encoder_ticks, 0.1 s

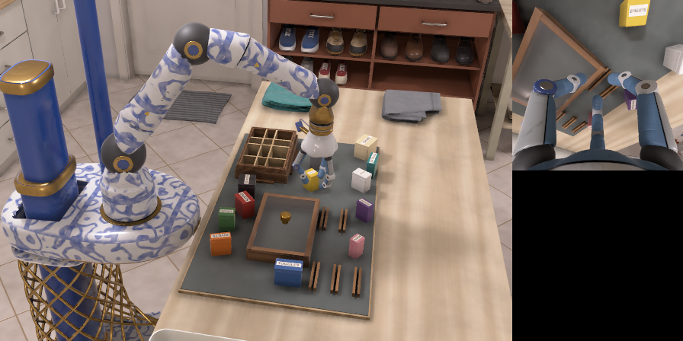R joints -20 28 -9 91 6 62 -3, 534 121 120, -1 2 -100, 98 22 -1, 38, tips 0 -27 147, 23 13 147, -23 13 146. Torso joints 495. Base. Camera 640 -1230 1038, -16 82 -55, 98 20 0
1820,2369,1948,3082,2119,2751,2010,38,0,-27,147,23,13,147,-23,13,146,495,0,0,2048

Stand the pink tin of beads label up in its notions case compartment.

1883,2422,1928,2997,2132,2780,1994,38,0,-27,147,23,13,147,-24,13,146,495,0,0,2048
